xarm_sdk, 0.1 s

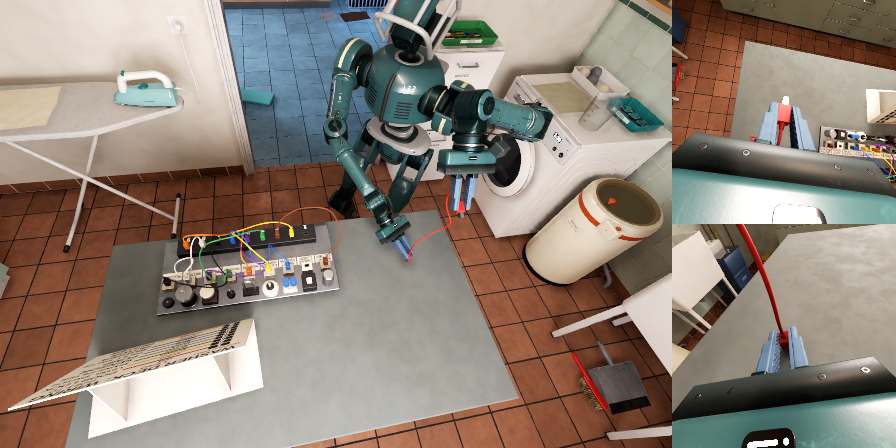R 489 346 40, 22 86 -46, 97 -25 0, 13. L 546 407 415, 43 38 -82, 67 -74 0, 17. Base. Camera 1093 413 968, -49 -29 -82, -59 81 6
right.set_servo_cartesian([488.7, 346.2, 40.2, -179.5, -62.5, 75.0])
right.set_gripper_position(100)
left.set_servo_cartesian([545.5, 406.5, 415.4, 179.8, -35.2, 42.2])
left.set_gripper_position(131)
base.move(0.0, 0.0, 0.0)

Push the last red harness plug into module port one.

right.set_servo_cartesian([488.7, 346.2, 48.2, -179.4, -62.5, 75.0])
right.set_gripper_position(3)
left.set_servo_cartesian([545.5, 406.5, 422.4, 179.4, -35.5, 42.9])
left.set_gripper_position(0)
